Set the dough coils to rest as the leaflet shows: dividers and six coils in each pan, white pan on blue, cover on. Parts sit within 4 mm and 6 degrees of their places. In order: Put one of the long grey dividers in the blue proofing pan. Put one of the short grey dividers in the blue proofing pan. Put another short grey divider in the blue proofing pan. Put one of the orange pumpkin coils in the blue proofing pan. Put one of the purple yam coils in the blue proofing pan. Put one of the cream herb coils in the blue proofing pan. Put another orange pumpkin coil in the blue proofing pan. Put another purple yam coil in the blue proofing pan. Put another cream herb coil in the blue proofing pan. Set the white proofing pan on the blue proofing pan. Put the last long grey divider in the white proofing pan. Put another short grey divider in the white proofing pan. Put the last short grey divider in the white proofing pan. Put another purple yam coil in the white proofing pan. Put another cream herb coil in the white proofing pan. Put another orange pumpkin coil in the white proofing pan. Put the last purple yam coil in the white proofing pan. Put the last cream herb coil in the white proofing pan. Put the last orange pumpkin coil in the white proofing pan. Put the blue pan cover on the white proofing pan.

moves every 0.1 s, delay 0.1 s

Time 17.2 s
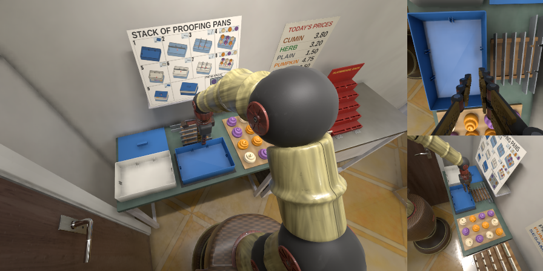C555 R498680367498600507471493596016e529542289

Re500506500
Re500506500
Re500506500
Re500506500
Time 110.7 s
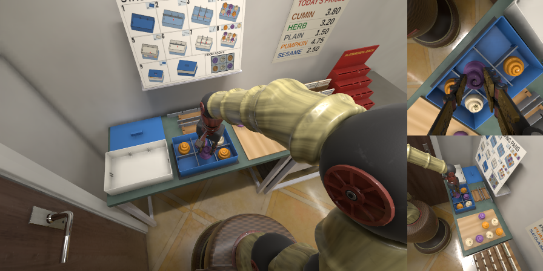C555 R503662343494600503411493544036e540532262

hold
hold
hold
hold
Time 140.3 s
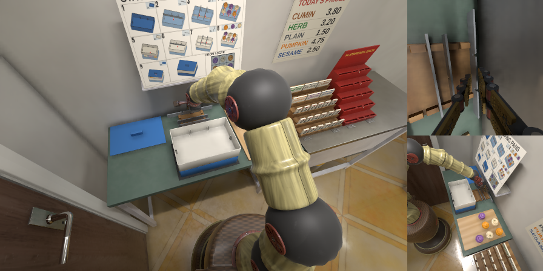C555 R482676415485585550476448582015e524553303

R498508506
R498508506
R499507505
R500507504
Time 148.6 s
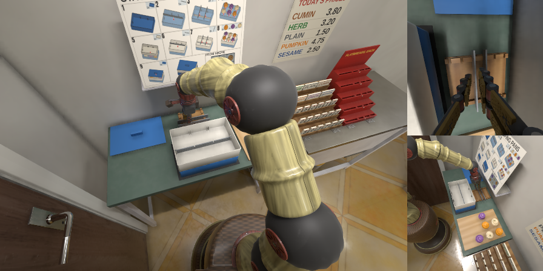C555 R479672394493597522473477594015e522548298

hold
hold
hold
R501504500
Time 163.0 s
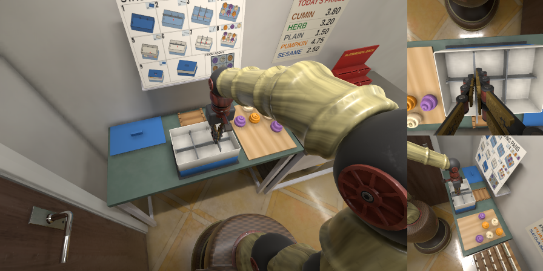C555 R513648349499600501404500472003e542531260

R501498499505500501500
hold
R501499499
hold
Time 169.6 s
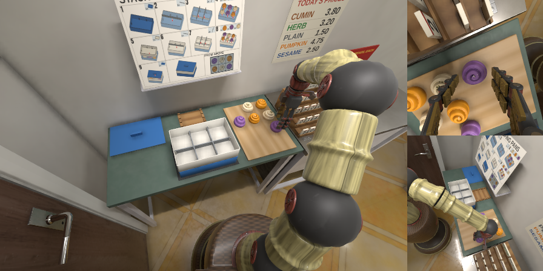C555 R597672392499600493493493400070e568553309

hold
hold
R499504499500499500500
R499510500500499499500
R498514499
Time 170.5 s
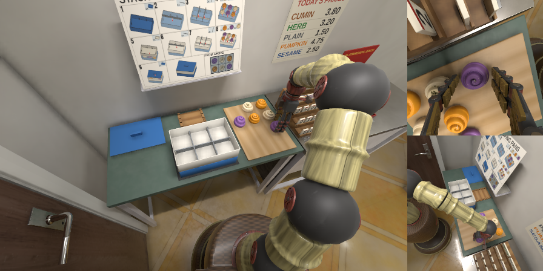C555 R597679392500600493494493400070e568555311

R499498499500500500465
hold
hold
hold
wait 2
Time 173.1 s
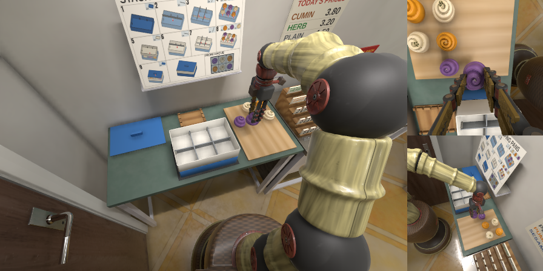C555 R553648381503600495534494406037e549538289

R440488483499484501500
R439494483499484501500
R439498483499484501500
R439499483500484501500
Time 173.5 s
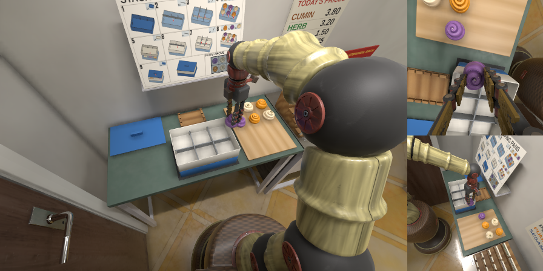C555 R528644374505600495554493416037e542535282

R439500482500484501500
R439500482499484502500
R439501482499483502500
R440501483499484501500
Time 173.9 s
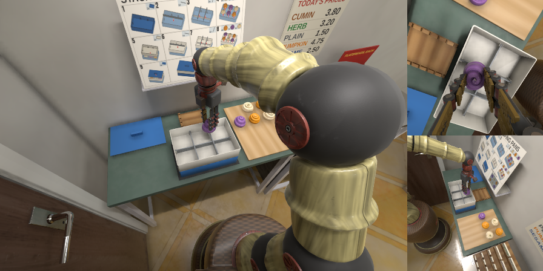C555 R501645366506600496573493432037e535535279

R442501484499485501500
R449500486499486501500
R462499489500489501500
R476499492500494501500
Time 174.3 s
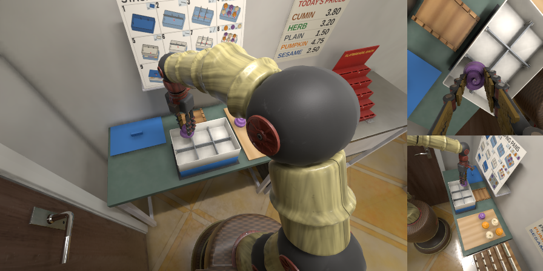C555 R479646360507600496586492449037e527536280

R489498496
R498499499
hold
R501499499500499501500
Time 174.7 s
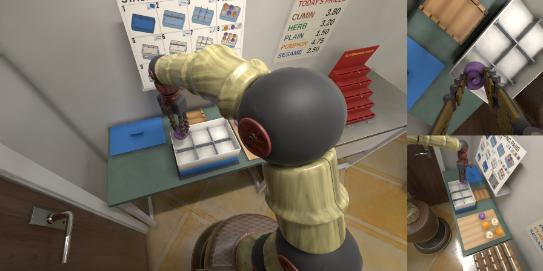C555 R474646359507600497587492452037e524537280

R501498499
hold
hold
hold
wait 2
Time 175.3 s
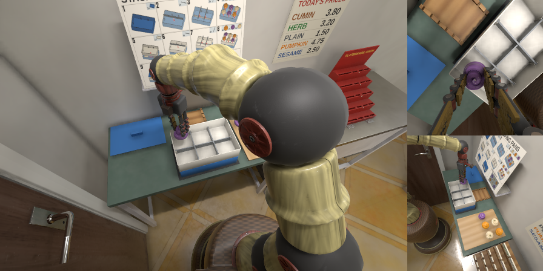C555 R474646359506600497588493453036e524537280

hold
hold
hold
hold
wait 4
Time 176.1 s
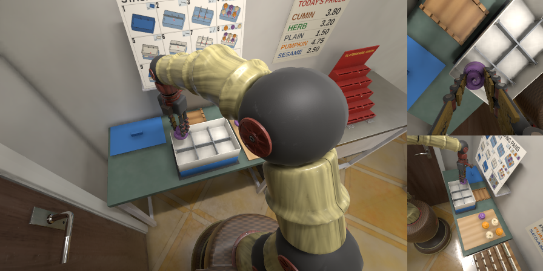C555 R474646359506600497588493453036e524537280

hold
hold
hold
hold
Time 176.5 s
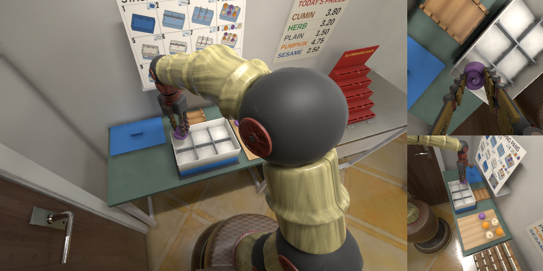C555 R474646359506600497588493453036e524537280

hold
hold
hold
hold
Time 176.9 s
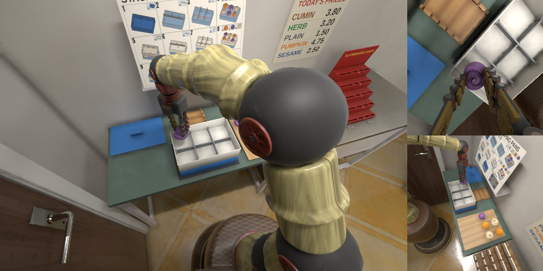C555 R474646359506600497588493453036e524537280

hold
hold
hold
hold
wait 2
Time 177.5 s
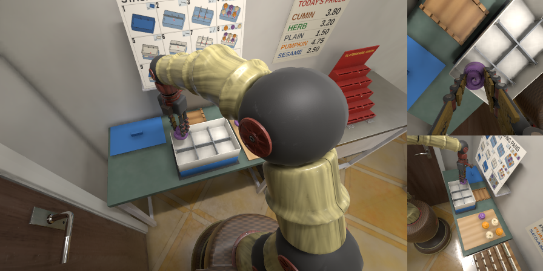C555 R474646359506600497588493453036e524537280

hold
hold
hold
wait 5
R502509499
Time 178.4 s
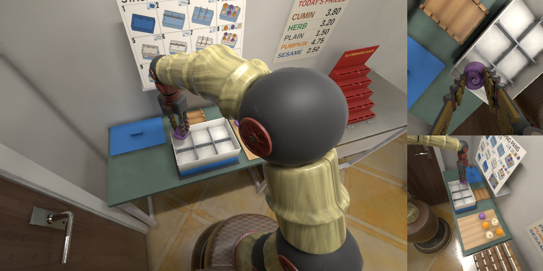C555 R474646359506600497588493453036e524537280

R503520499501501501500
R502529499501501502500
R501530499
R502526499
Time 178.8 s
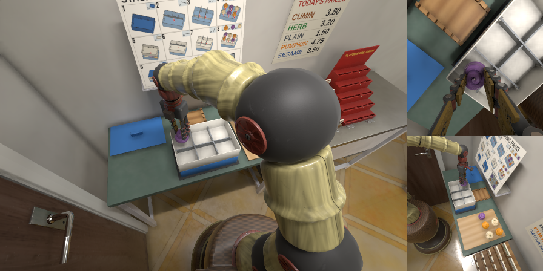C555 R474654359505600497588495452036e523538282

R501518499500500501532
R501507499
hold
R501498499
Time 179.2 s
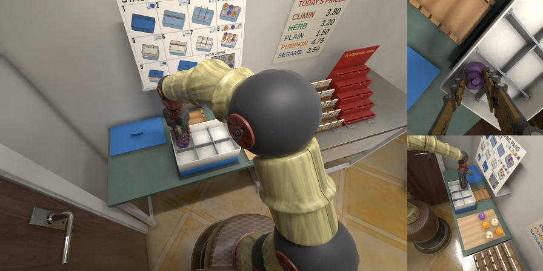C555 R475663359504600497588495452036e522540284

hold
hold
hold
hold
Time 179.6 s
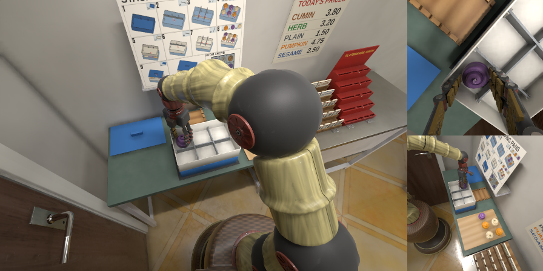C555 R474663359504600497588495452063e522540284

hold
R501495499
R501492499
R501488499
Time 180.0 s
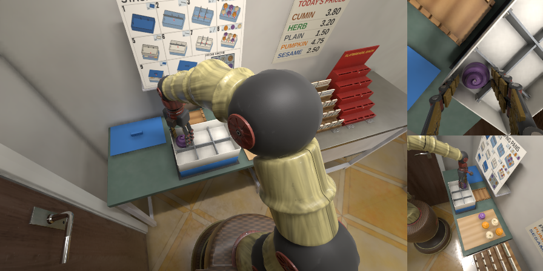C555 R475662359504600497588495452069e522540284

R501485499
R501484499
R501486499
R501491499
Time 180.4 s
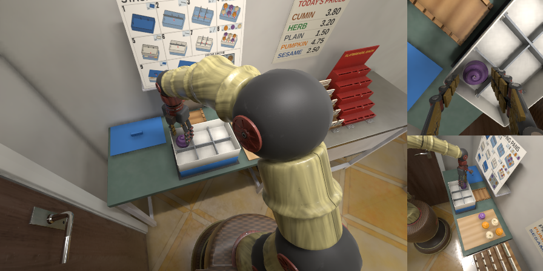C555 R475657359504600497588496452068e523539282

hold
hold
hold
hold
hold
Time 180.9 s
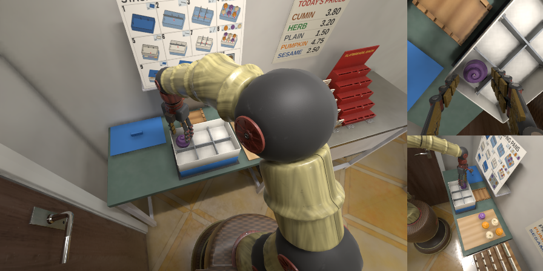C555 R475655359504600497588495452069e523538282

R502498499
hold
R502498499
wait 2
R505487500
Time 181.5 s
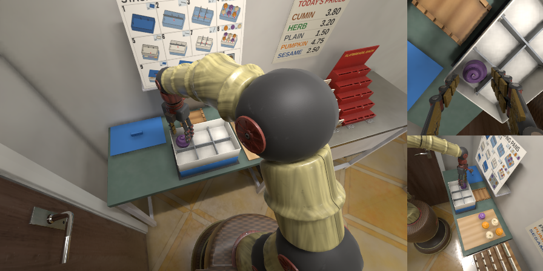C555 R475655359504600497588495452069e524538282

R511478504500502500500
R527479512501506500500
R543488519500509500500
R553495523499511500500
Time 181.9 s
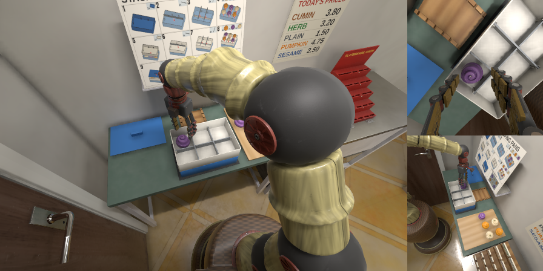C555 R480649361504600498586496449069e527537280

R554498525500511499500
R555500525500511499500
R555499525500512499500
R555499525500512499500
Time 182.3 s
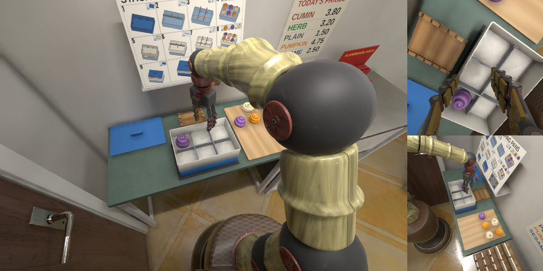C555 R502648372503600496576495436069e533537284

R555499525500511499500
R555502524500511499500
R555504525501511499500
R554508525501511498500
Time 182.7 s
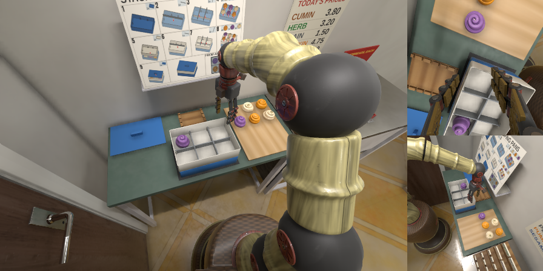C555 R525649383502600495564495423069e540539291

R553511525500511498500
R552515524500511499500
R552517523500511499500
R553518523501511499500
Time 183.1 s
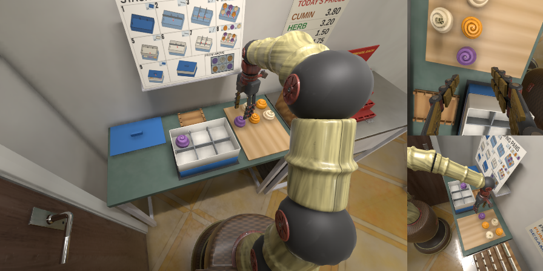C555 R548654394502600494550494414069e547544301

R552519524501511499500
R552519524500511499500
R551519523500511498500
R549518523501510498500
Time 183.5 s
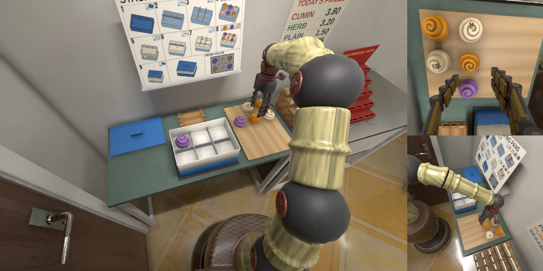C555 R570662404501600493536493407069e556553313

R544516520501509499500
R534512515501507499500
R522507510501505499500
R510502505501503499500
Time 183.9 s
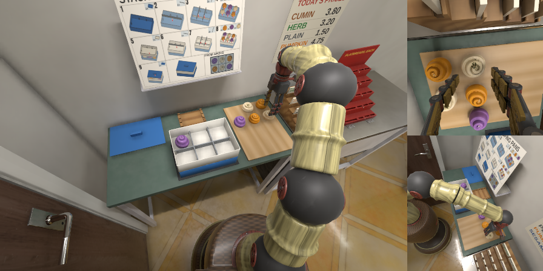C555 R588670413501600492523492403069e565562322

hold
hold
hold
hold
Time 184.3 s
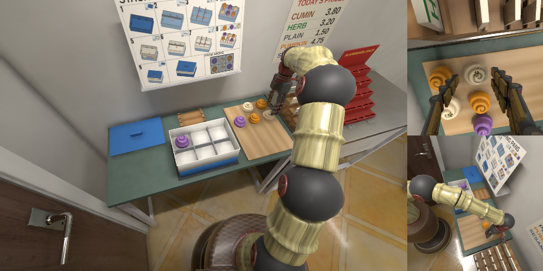C555 R591671414501600493520493402069e566564323

hold
R498499499
hold
R498498500
hold
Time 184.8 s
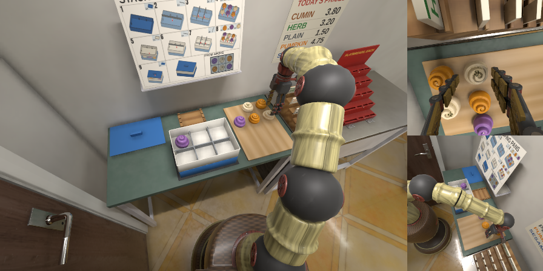C555 R591671414501600493520493402069e566564323

hold
hold
R500506496
R500514494
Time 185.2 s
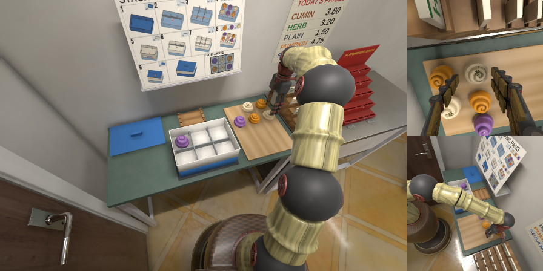C555 R591671415501600493520493402069e566564324

R500518495
R500514498
R500507498
R499501498
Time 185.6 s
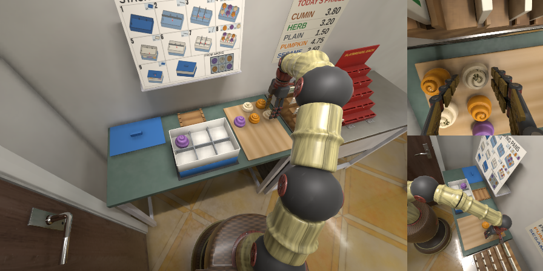C555 R591678413501600493520493402069e566566324

hold
R499498499500500500467
hold
hold
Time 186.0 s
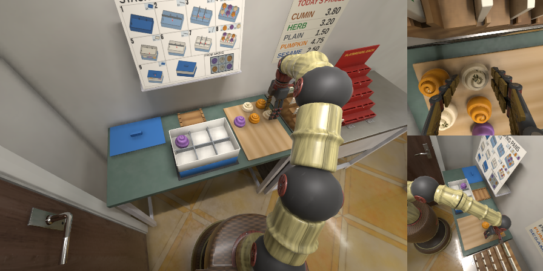C555 R591678413501600493520493402069e566566325

hold
hold
hold
hold
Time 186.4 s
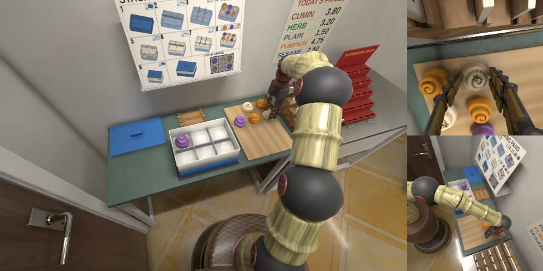C555 R591678413501600493520493402056e566566325

hold
hold
R500499499500500500497
hold
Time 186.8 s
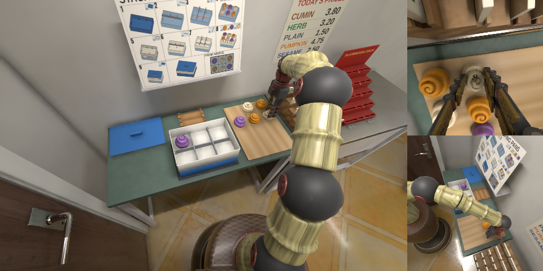C555 R591678413501600493520493402037e566566325

hold
R499498499
hold
hold
hold
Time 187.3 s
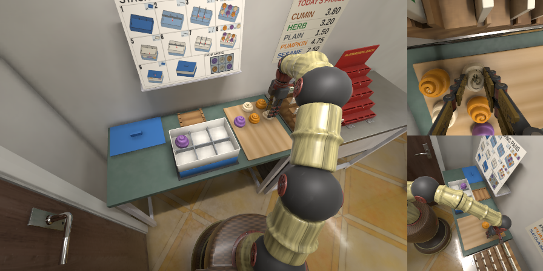C555 R591678413501600493520493402036e566566325

hold
hold
hold
R500486499
R499473499
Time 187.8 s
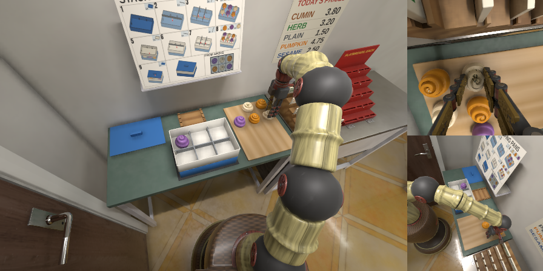C555 R591678413501600492520492402036e566566325

R494461497501501500500
R487459492500503500500
R472464485500506500500
R458473478500509500500
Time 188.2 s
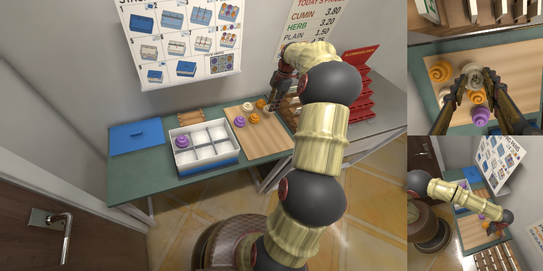C555 R587663411501600493517493402036e564560320

R449478474500510500500
R448478473500511500500
R448479473500512500500
R448480474499512501500
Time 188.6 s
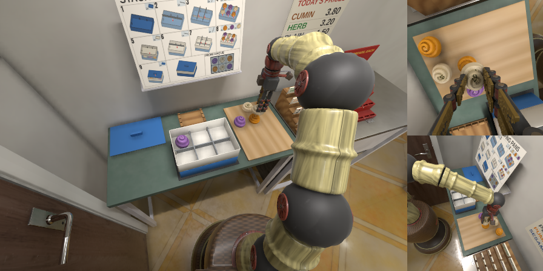C555 R566654401501600494502494400036e555549308

R448480474499511501500
R448481473499511501500
R448484472499512501500
R447488472499512501500
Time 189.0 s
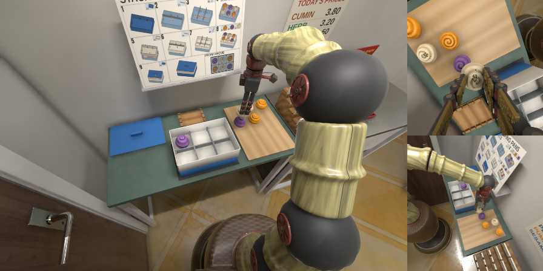C555 R544646389500600494485494401036e547541296

R446494472500512501500
R446498472500512501500
R447500472499512501500
R447500473499512501500
